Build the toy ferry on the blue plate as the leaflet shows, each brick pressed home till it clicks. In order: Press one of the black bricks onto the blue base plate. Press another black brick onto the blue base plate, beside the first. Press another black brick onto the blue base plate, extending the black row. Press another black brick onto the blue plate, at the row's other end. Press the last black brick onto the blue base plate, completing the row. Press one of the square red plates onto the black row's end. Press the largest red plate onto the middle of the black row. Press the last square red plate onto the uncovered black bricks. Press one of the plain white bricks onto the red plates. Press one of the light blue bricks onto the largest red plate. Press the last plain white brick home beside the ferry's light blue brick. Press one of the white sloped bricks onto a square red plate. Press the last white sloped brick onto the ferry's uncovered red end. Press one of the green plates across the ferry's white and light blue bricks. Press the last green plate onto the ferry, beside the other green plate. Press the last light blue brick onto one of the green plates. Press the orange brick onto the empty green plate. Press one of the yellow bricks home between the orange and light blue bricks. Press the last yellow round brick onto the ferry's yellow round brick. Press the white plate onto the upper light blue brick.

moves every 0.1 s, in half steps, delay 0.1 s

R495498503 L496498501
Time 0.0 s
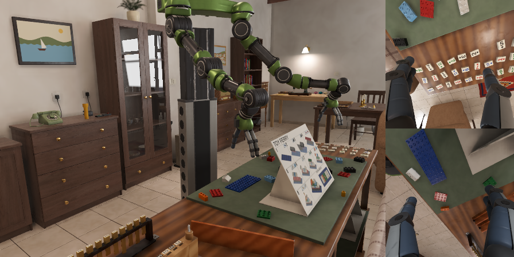C512 R552586537500600500548500412126t500425646i512574647m488574647e519500592 L712586683500600500452500588126t500575645i512426647m488426647e638513692

R489500495497502499500 L488496493501506502500
R479506483492506498500 L478494481502516503500t500499500i500501500m500501500
R457510464482512498500 L457496461504532507500t500491500i500509500m500509500
R434512448473520496500 L434500441506548508500t500488500i500512500m500512500
R406506438469526497500 L406514431506554508500t500489500i500511500m500511500
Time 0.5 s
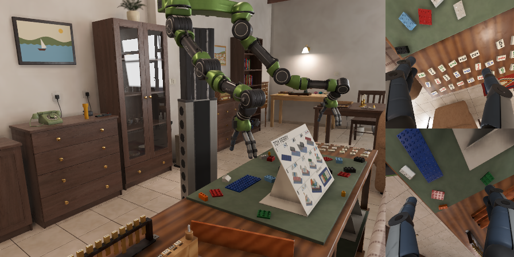C512 R547588532500600492543492410126t500425646i512574647m488574647e514505593 L706586678497600502466497594117t500568646i512434647m488434647e633517690

R386496434466530496500 L385530433507552507500t500489500i500511500m500511500
R372484439463532496500 L369548445506544506500t500489500i500511500m500511500
R366470448463532496500 L363558462504536502500t500489500i500511500m500511500
R364458459464530497500 L361564475500528500500t500489500i500511500m500511500
R363448469466530496500 L360568488499524498500t500489500i500511500m500511500
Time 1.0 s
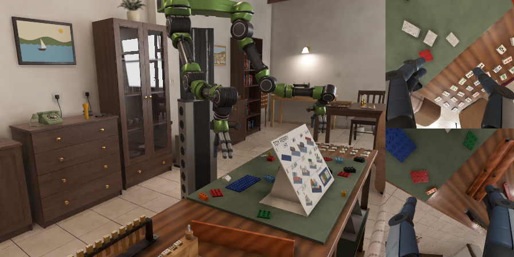C512 R521584518499594467521468408126t500425646i512574647m488574647e498519603 L680596667495600507498492600085t500552646i512450647m488450647e609530690

R364442480466528496500 L360568495499520498500t500489500i500511500m500511500
R365438489466526496500 L359568501496520498500t500500499i500501500m500501500
R366432498466526496500 L359568505493520497500t500490499i500508499m500508499
R371428505468524495500 L361568511491520497500t500496500i500504500m500504500
R374422513469522497500 L370564515491518497500t500495500
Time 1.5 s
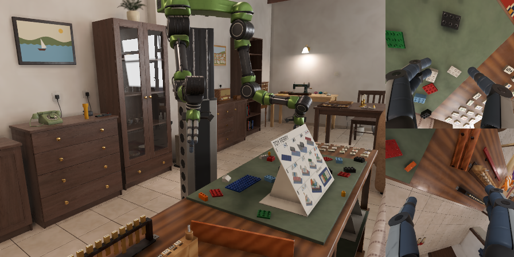C512 R492571515494584446502446416126t500425646i512574647m488574647e485528616 L650611666499600505513495599062t500540645i512461646m488461646e585537703

R375420519469522497500 L384560518492516498500t500490498i500508499m500508499
R379416524468520500500 L412552516493514500500t500499500i500501500m500501500
R382416529468520500500 L442542510
R385414534467518501500 L472528505496504501500
R387414537467518501500 L489516502
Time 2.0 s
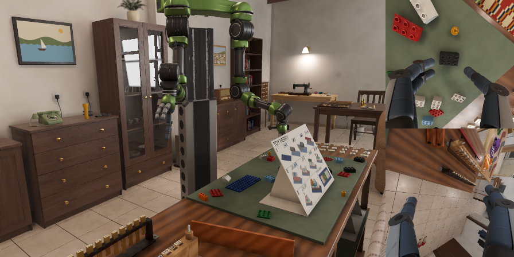C512 R466553519486569429489428431126t500425646i512574647m488574647e478533627 L632621669500600501522499598057t500537645i512463647m488463647e575538713

R397416537468516502500 Lt500501500
R409424537471514503500 L499500503
R429440533478512503500
R449456525482508502500
R470472516
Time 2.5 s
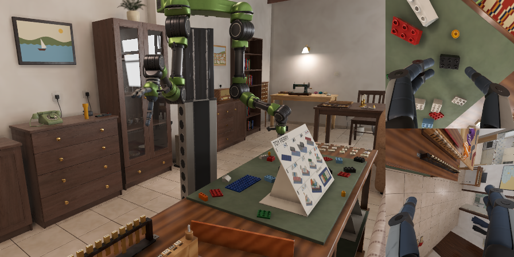C512 R447538526478554419484416448126t500425646i512574647m488574647e475535635 L631622669500600500522500598058t500538645i512463647m488463647e574538713

hold
hold
R499498503
hold
hold
hold
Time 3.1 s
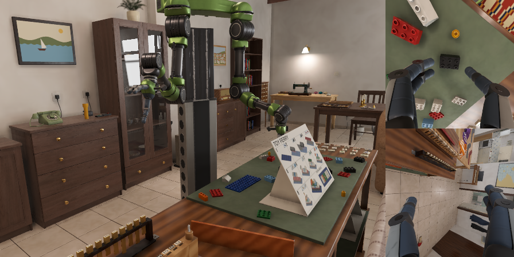C512 R445536527477552418485415450126t500425646i512574647m488574647e475535636 L631622669500600500522500598058t500538645i512463647m488463647e574538713

hold
R499498506 L499500503
hold
hold
L499498503
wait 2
L502510503
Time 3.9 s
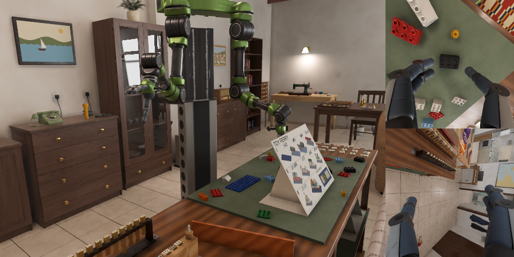C512 R445536527477552418485415450126t500425646i512574647m488574647e475535636 L631622669500600500522500598058t500538645i512463647m488463647e574538713

L506522501
L506536501
L503542501
L499538503
L499530503
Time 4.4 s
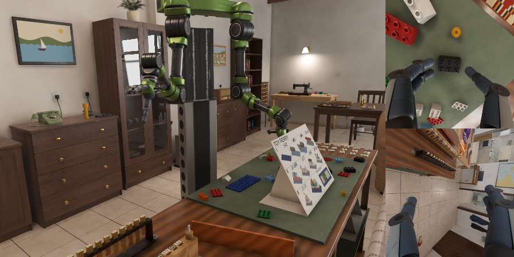C512 R445536527477552418485415450126t500425646i512574647m488574647e475535636 L632629669500600500522500598058t500538645i512463647m488463647e576538711

L501518502
L501508502
hold
Lt500496500i500504500m500504500
Lt500495500i500505500m500505500
Lt500495500i500505500m500505500
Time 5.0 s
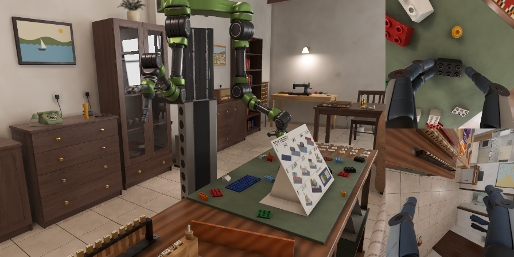C512 R445536527477552418485415450126t500425646i512574647m488574647e475535636 L632631669500600500522500598058t500538645i512463647m488463647e577538710

Lt500495500i500505500m500505500
Lt500495500i500505500m500505500
Lt500495500i500505500m500505500
Lt500500501i500505500m500501500
Lt500491498i500507499m500507499
Lt500480494i500514496m500515496
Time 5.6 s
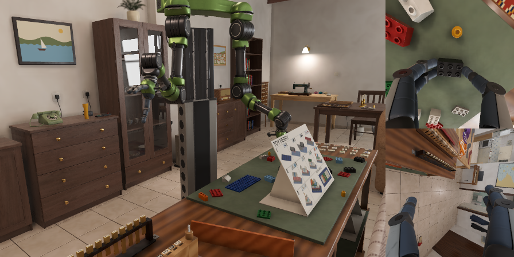C512 R445536527477552418485415450126t500425646i512574647m488574647e475535636 L632631669500600500522500598045t500532646i512470647m488469647e577538710

Lt500471489i500520494m500521494
Lt500473490i500521494
Li500522493m500522493
hold
hold
L499484503
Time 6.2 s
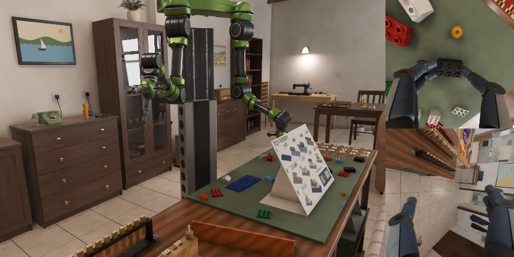C512 R445536527477552418485415450126t500425646i512574647m488574647e475535636 L632631669500600500522500598041t500529645i512470647m488470646e577538710

L502466499500502500500
L509448482500510500500
L517440457499522503500
L526448424498542504500
R501498502 L532462397495558503500
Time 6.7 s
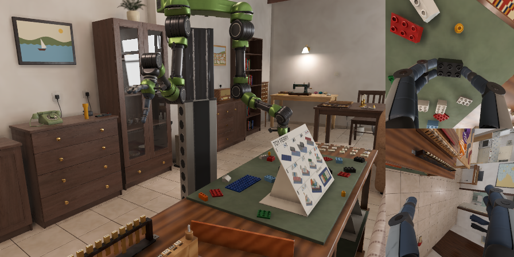C512 R445536527477552418485415450126t500425646i512574647m488574647e475535636 L634622663499600500533500595041t500529645i512471647m488470646e578538709

L534480381496570501500
L529492377494574499500
L523498391496568498500
L517498407496558498500
L511498435498544497500
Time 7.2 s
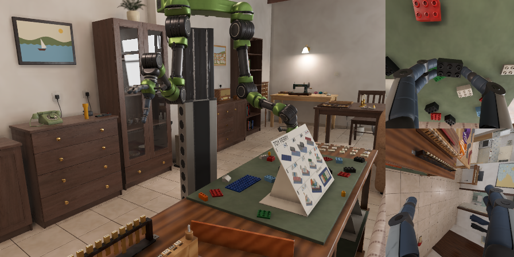C512 R445536527477552418485415450126t500425646i512574647m488574647e475535636 L640619638498600498574502567041t500529645i512471647m488470646e585537697

L508498454498530497500
hold
L502498489
L500500500497502499500
hold
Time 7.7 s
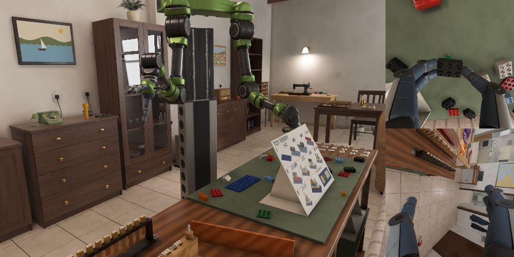C512 R445536527477552418485415450126t500425646i512574647m488574647e475535636 L641619632500600498582502557041t500529645i512471647m488470646e586536694

hold
L501498502500500500500 B500500499
B499501493
B498502482
B497504468
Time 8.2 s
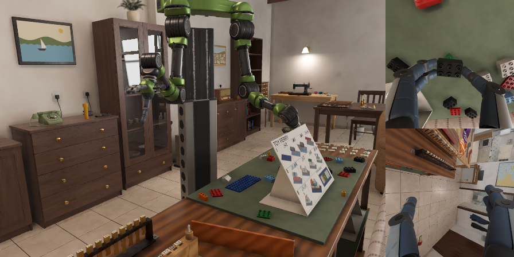C512 R442536529475552419484415450126t500425646i512574647m488574647e473535638 L640619629500600498584502555041t500529645i512471647m488470646e586536693

B496505455
B495507443
B494508434
B493509427
B492510422
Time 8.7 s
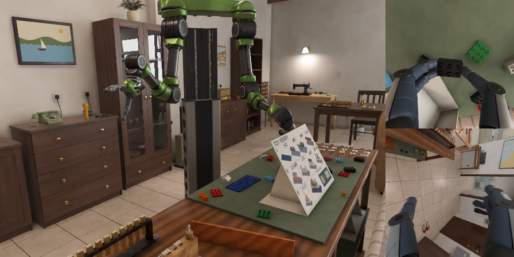C512 R410536553459552425474415455126t500425646i512574647m488574647e463535652 L625619610499600498593502536041t500529645i512471647m488470646e585536684

B492510420
B493510421
B494509425
L501500502 B494509431
B494507439
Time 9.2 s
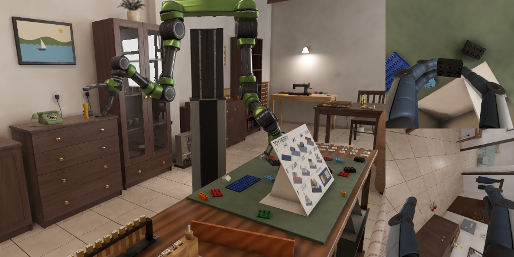C512 R377536593441552439462415464126t500425646i512574647m488574647e455535675 L599619590499600498600502510041t500529645i512471647m488470646e581536672

B495506449
B496504461
B497503474
B499501488
hold
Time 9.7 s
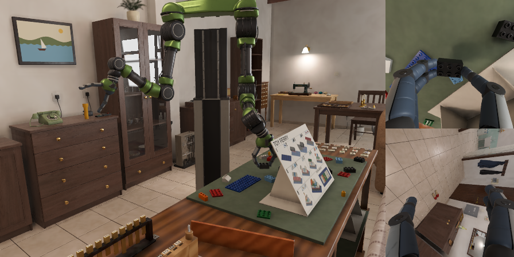C512 R365536615433552447458415469126t500425646i512574647m488574647e453535685 L586619584498600498600502497041t500529645i512471647m488470646e578536667

hold
hold
hold
hold
hold
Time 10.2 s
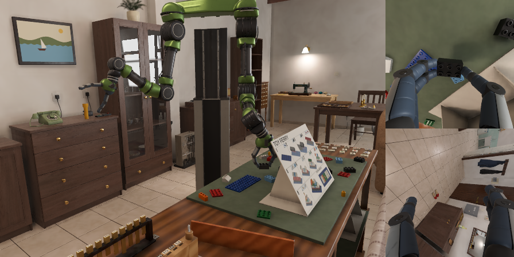C512 R366536614433552447458415469126t500425646i512574647m488574647e453535685 L586619584498600498600502497041t500529645i512471647m488470646e578536667

L501500502
R501500502
hold
hold
hold
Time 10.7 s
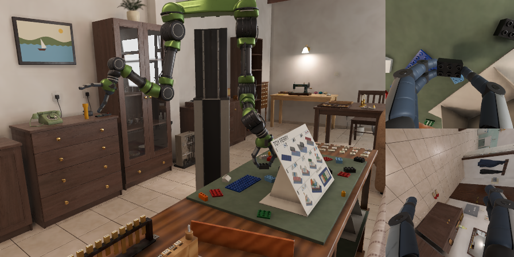C512 R366536614433552447458415469126t500425646i512574647m488574647e453535685 L586619583498600498600502497041t500529645i512471647m488470646e578536667

hold
L489500495500510500500
L477500484501522502500
L457502471503538501500
L442502460503552501500
L424504452502566499500
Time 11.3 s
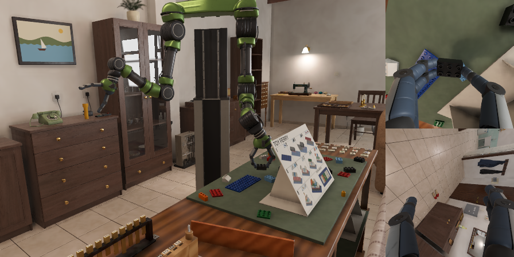C512 R366536614433552447458415469126t500425646i512574647m488574647e453535685 L581620580498600500599502483041t500529645i512471647m488470646e577536665

L417506448502574499500
L419516455501572497500
L432526466499562498500
L454532482498542501500
L478532493498524501500
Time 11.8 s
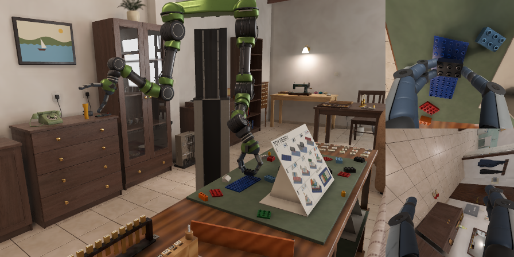C512 R365536614433552447458415469126t500425646i512574647m488574647e453535685 L564624570500600502577501436041t500529645i512471647m488470646e572533657

L494522499
L501510502498502501500
L501502502
hold
hold
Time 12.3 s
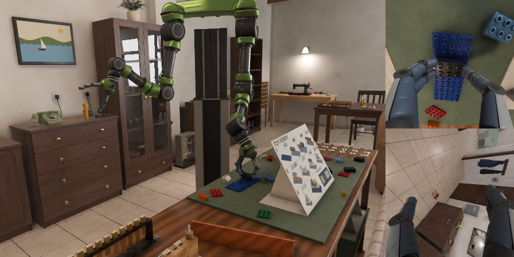C512 R365536614433552447458415469126t500425646i512574647m488574647e453535685 L563627570500600501574501433041t500529645i512471647m488470646e571533656

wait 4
L500498500501500502500
hold
L502502499
L504508499
L504510499
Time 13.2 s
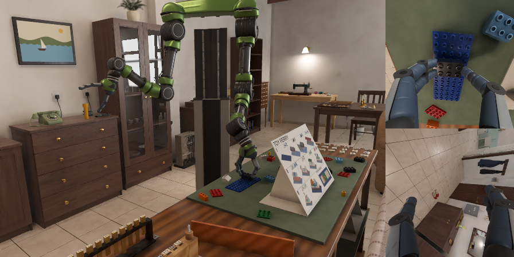C512 R365536614433552447458415469126t500425646i512574647m488574647e453535685 L563627570499600502574502433041t500529645i512471647m488470646e571533655

L506510498
L503506501500500500500
L503502505
L499500506
L498500504
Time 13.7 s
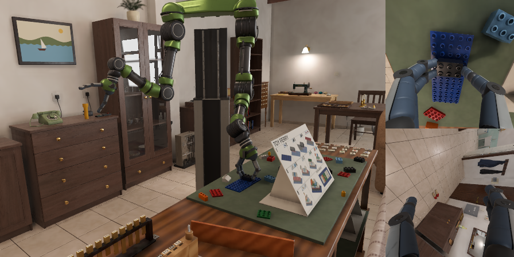C512 R365536614433552447458415469126t500425646i512574647m488574647e453535685 L563629570499600502574502433041t500529645i512471647m488470646e571533655

L497502499
hold
L502500499
L503502501t500475492i500523493m500523493
L503506501
R503498501 L504512502
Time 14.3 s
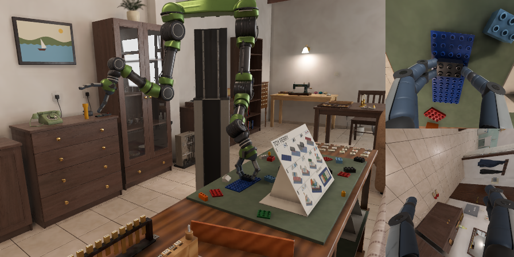C512 R365536614433552447458415469126t500425646i512574647m488574647e453535685 L563629570499600502574502433041t500529645i512471646m488470646e571532654

L504518502
L502522503
L503526505
L503526505t500474491i500522494m500522494
L503526505
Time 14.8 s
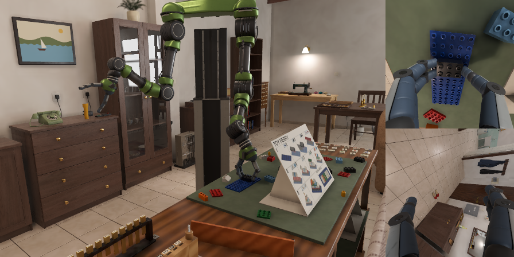C512 R365536615433552447458415469126t500425646i512574647m488574647e453535685 L563630570499600501574501433041t500528644i512470646m488470646e571532652

L503526505
hold
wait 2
L502510503
L502498503t500481494i500517496m500517496
L502496503t500493498i500506499m500506499
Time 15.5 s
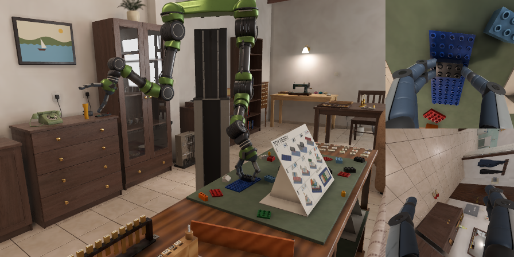C512 R365536615433552447458415469126t500425646i512574647m488574647e453535685 L563630569499600502574502433041t500528644i512470646m488470646e571532653

Lt500501500i500499500m500499500
L501498502t500502500i500498500m500498500
Lt500503500i500497500m500497500
Lt500504500i500496500m500496500
Lt500507501i500495500m500495500
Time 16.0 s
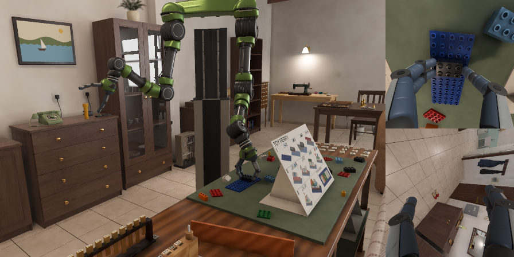C512 R366536614433552447458415469126t500425646i512574647m488574647e453535685 L563630569499600502574502433048t500532644i512466646m488466646e571532653

Lt500507501
Lt500505501i500498500m500498500
hold
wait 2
L502496503
L502480503
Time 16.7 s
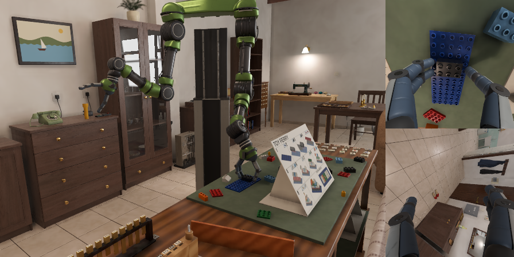C512 R366536614433552447458415469126t500425646i512574647m488574647e453535685 L563630569499600502574502433058t500538645i512463646m488463646e571532654

L506466506500498500500
L531460518501488502500
L562468535502478503500
L597482555505468504500
L615494567505462504500
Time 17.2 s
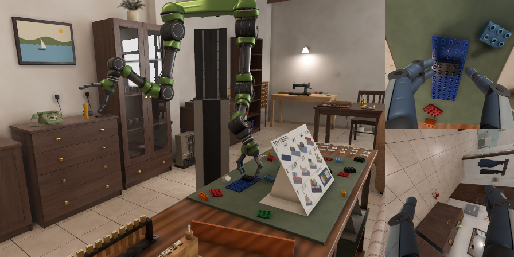C512 R365536614433552447458415469126t500425646i512574647m488574647e453535685 L569624573498600502579503439058t500538645i512463646m488463646e575535662

L624500573502460503500
L621504576501462502500
L610502571499466498500
L599502566501468497500
L596500564499470496500
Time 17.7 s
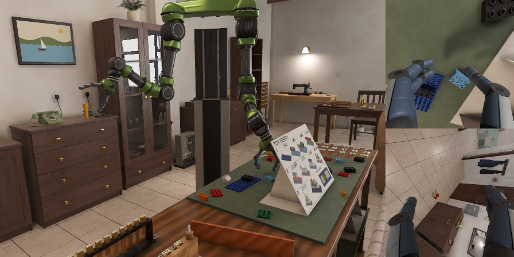C512 R366536614433552447458415469126t500425646i512574647m488574647e453535685 L594624588495600503593506463058t500538645i512463646m488463646e580537675

L596500564498472494500
L594500562497474492500
L586500556497478492500
L564506541498484494500
L539512527499490496500
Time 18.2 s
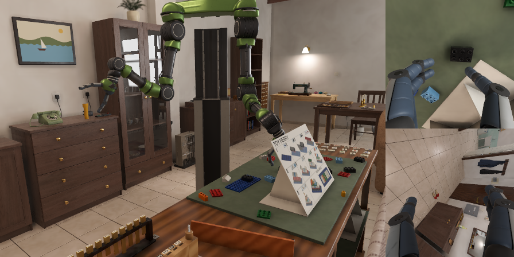C512 R366536614433552447458415469126t500425646i512574647m488574647e453535685 L613624600498600500598502482058t500538645i512463646m488463646e580538683

L519512514
hold
L504500502499500498500
L501500502
hold
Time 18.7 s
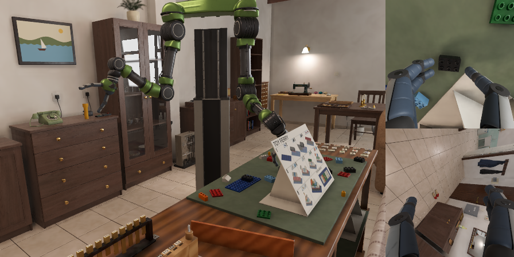C512 R366536614433552447458415469126t500425646i512574647m488574647e453535685 L617626602500600500599500485058t500538645i512463646m488463646e580538683

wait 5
L500498500
hold
hold
L500512500
L500524500
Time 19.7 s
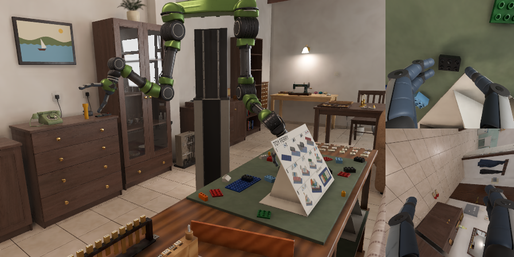C512 R366536614433552447458415469126t500425646i512574647m488574647e453535685 L617626602500600500599500485058t500538645i512463646m488463646e580538683

L499530503
L501528502
hold
hold
hold
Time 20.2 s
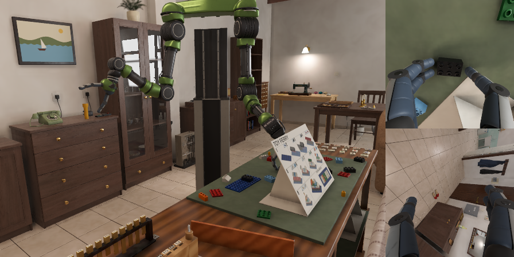C512 R366536614433552447458415469126t500425646i512574647m488574647e453535685 L617631602500600500599500485058t500538645i512463646m488463646e581538681

L499500503t500496500i500504500m500504500
Lt500495500i500505500m500505500
hold
Lt500495500i500505500m500505500
Lt500495500i500505500m500505500
Lt500495500i500505500
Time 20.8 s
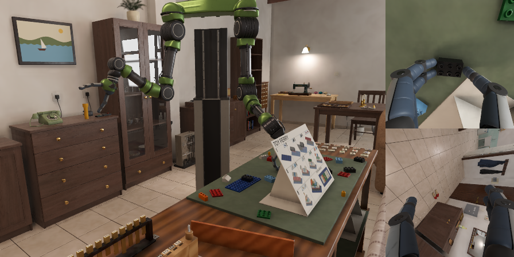C512 R366536614433552447458415469126t500425646i512574647m488574647e453535685 L617631602500600500599500485047t500533645i512468646m488468646e581538681

Lt500501500i500505500m500501500
Lt500491498i500507499m500507499
Lt500480494i500514496m500514496
Lt500471489i500519494m500520494
Lt500474490i500520494m500520494
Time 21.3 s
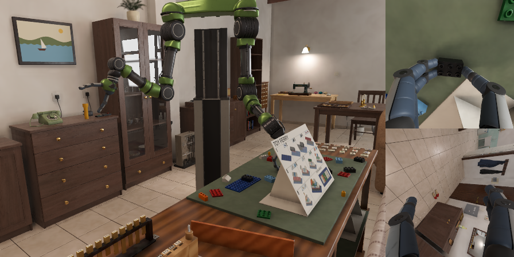C512 R366536614433552447458415469126t500425646i512574647m488574647e453535685 L617631602500600500599500485042t500530645i512471646m488470646e581538681

Lt500474491i500521494m500521494
Li500522494m500522494
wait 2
L501482502
L499466498
L479454483500502500500
L453456462500504500500
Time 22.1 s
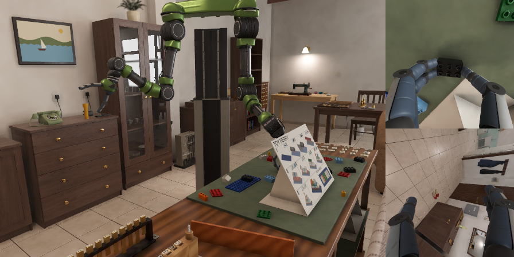C512 R366536614433552447458415469126t500425646i512574647m488574647e453535685 L616628602500600500599500485041t500529644i512470646m488470646e580538682

L427468441498508501500
L412482429499512503500
L410494430499516503500
L415496434499518503500
L414498437499522503500
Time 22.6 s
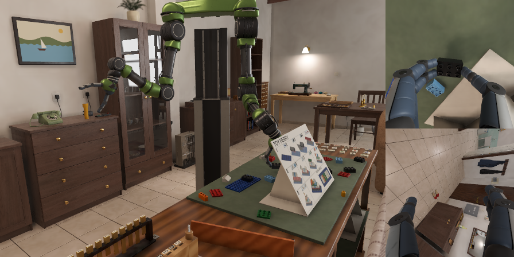C512 R366536614433552447458415469126t500425646i512574647m488574647e453535685 L602623591500600500598500479041t500529644i512470646m488470646e580537676

L410498438498524504500
L401496431498530504500
L392492428498534504500
L383486427499540503500
L379484432501542502500
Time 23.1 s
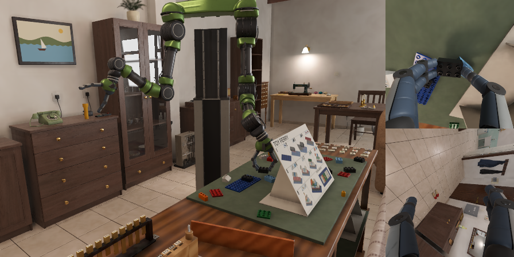C512 R366536614433552447458415469126t500425646i512574647m488574647e453535685 L582622576498600499592501460041t500529644i512470646m488470646e577535664

L387486443503542501500
L402490458504538499500
L433502472503526501500
R502498503 L466510485501516502500
L488510493
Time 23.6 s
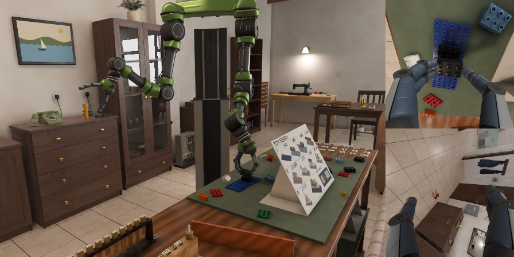C512 R365536614433552447458415469126t500425646i512574647m488574647e453535685 L558621564499600502576502435041t500529644i512470646m488470646e569531650

L499506498
hold
hold
hold
hold
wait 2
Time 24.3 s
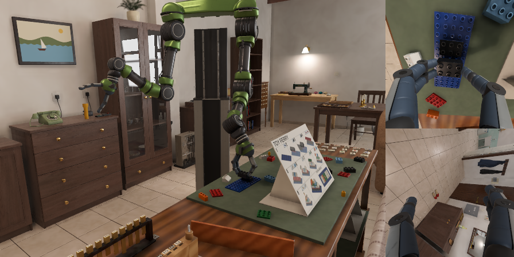C512 R365536614433552447458415469126t500425646i512574647m488574647e453535685 L557622563498600502575503434041t500529644i512470646m488470646e569530649

hold
L501506504501500497500
L499514506
L499522506
L501526504
L502524503
L504518499
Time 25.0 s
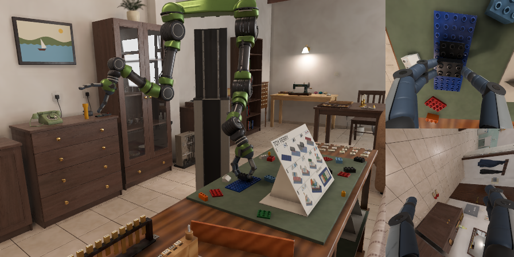C512 R365536614433552447458415469126t500425646i512574647m488574647e453535685 L557626564499600503575502434041t500529644i512470646m488470646e567529647

L506512498t500476492i500523493
L507510500
hold
L503502505
L500500507
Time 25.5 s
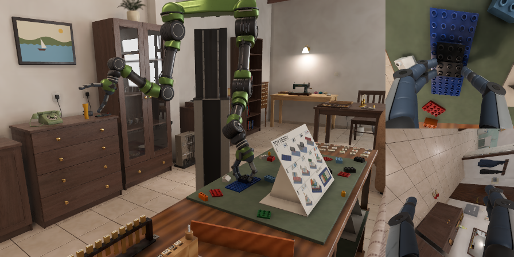C512 R365536614433552447458415469126t500425646i512574647m488574647e453535685 L558629563499600502575502434041t500529644i512470646m488470646e567528645

L498502508
L499502506
L501502502
L503506501
L503512501
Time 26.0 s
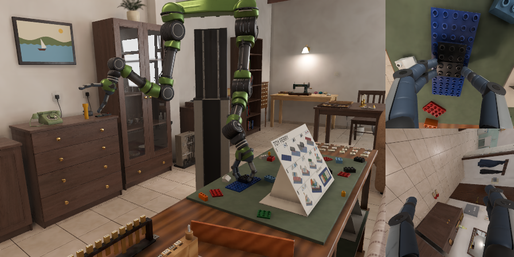C512 R366536614433552447458415469126t500425646i512574647m488574647e453535685 L558629564499600502575502434041t500529644i512470646m488470646e567528645

L501516502
L502522503
L502526503
L503526505t500474491i500521494m500521494
L503526505
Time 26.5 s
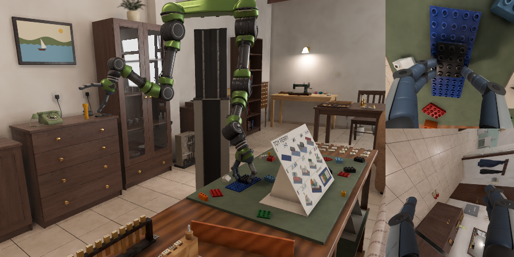C512 R365536615433552447458415469126t500425646i512574647m488574647e453535685 L558630564499600502575502434041t500528644i512470646m488470646e566526642

hold
hold
hold
L501510504
L502498503t500482495i500517497m500517497
